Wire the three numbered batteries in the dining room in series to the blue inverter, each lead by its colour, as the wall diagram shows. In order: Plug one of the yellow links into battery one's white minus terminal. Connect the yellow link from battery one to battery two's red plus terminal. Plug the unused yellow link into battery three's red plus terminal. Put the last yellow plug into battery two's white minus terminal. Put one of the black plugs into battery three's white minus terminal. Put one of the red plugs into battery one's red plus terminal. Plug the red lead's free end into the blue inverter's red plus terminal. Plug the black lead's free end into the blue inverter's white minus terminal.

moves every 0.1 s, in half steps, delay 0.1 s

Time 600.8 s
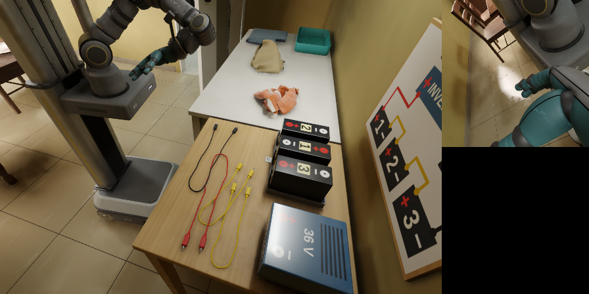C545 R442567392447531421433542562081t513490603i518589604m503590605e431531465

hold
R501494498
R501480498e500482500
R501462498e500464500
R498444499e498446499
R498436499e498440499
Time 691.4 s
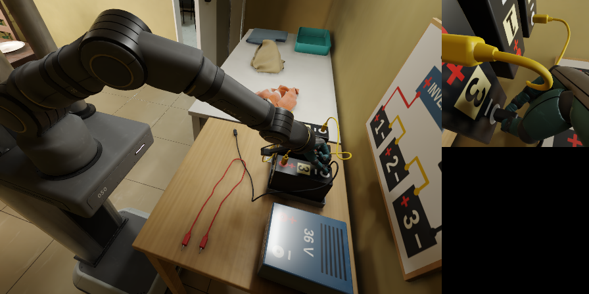C545 R570605339552573456564500577000t509531603i514550605m506537553e463529330

Rt508533482i507466479
hold
hold
Rt506527486i505472484m500500501
R499496497t504510496i502489495m500500502
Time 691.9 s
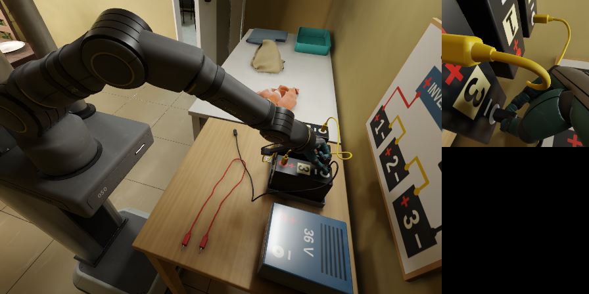C545 R570605339552573456564501577000t510530604i514549605m506537553e463529331

R498494499t503491500i499508499m500499505
R496492498t503487501i499512500
R493486505501502498500t502486500i498514500m500500505
R486478509t501490501i499509501
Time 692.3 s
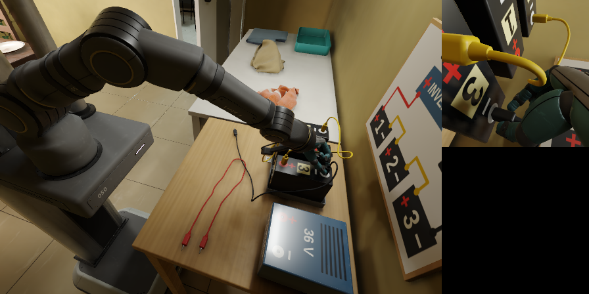C545 R570604339552573455564501577012t513522604i513557605m506536558e463529331

R473464517500506496500t500497500i500503500m499500504
R459448521501510494500i500499500
R429450514501520485500
R398462496502534474500m500500501e438422497
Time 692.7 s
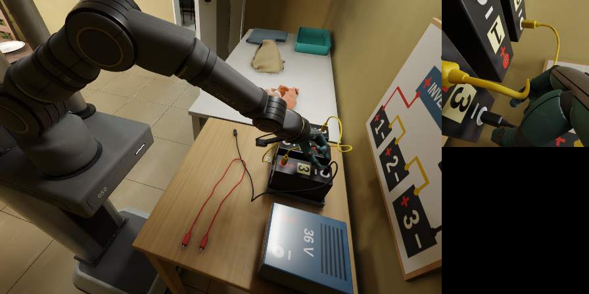C545 R564597342553571453568498573020t513517604i513562605m505536562e458520334

R369482474504546463500e437430487
R352498458505554460500
R347510451505556462500
R345520447504558466500
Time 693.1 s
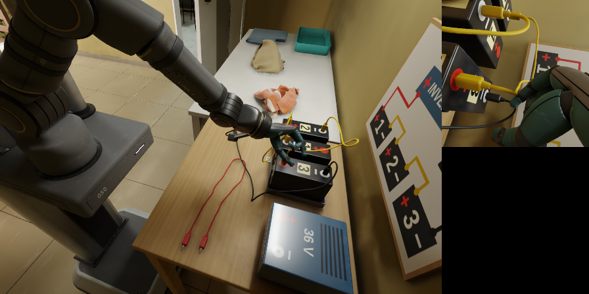C545 R545595338553562442581483556019t513517604i513562605m505536562e450511332

R346528445503558477500
R347536444504558488500
R351544444503558504500
R355552445505556516500
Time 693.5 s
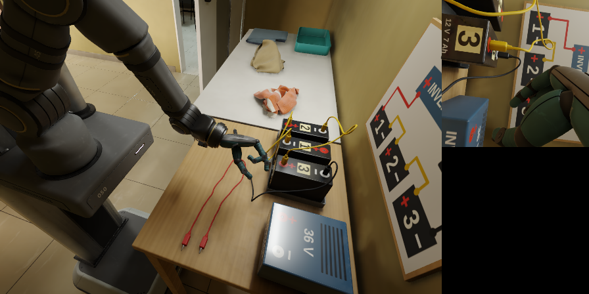C545 R517600328537558428593471524019t513517604i513562605m505536562e446508335

R357558445507556526500e501502498
R359564446508554532500
R373570441509552534500
R391576440509548534500
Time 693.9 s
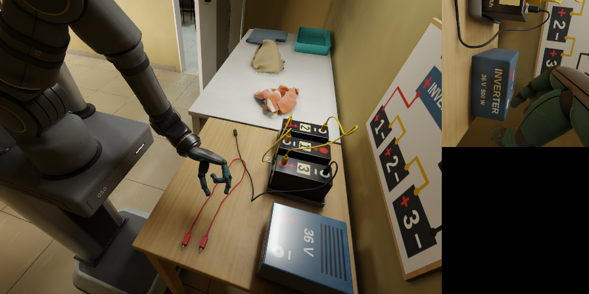C545 R496609321510564424598483498019t513517604i513562605m505536562e446508335

R424572444507540529500
R455564453507530522500
R480544469504518514500
R493524483503510506500
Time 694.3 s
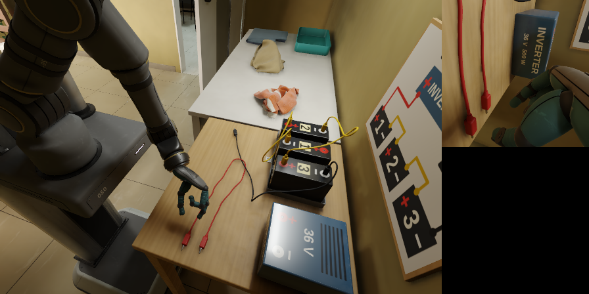C545 R482621312483566427597499476019t513517604i513562605m505536562e451513331

R499510493
hold
hold
hold
hold
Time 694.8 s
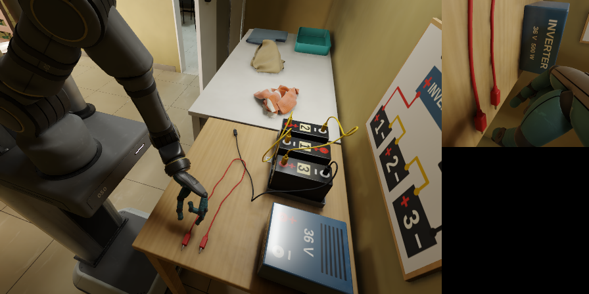C545 R482622311481567428597500474019t513517604i513562605m505536562e452514331

R497520480500504500500t500501500
R494540465500506500500t500505500i500496500
R493550458500508500500
R496546461500508500500i500496500
R495534470t500504500i500496500
